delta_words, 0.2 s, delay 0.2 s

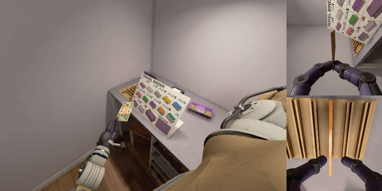R 496 528 259, -12 99 10, -76 -2 -65, 24, tips 0 -21 146, 0 20 147. L -137 441 342, 16 4 99, 8 100 -5, 0, tips 0 4 145, 0 -7 146. Base. Head -40 39. Camera 669, 0 63 78, 100 0 0

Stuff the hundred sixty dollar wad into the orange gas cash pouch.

R right 13 down 4 near 4 ccw 1 tipright 1 close 1t500499500i500500500 L left 1t500471479i500542467 B500500500 E501500
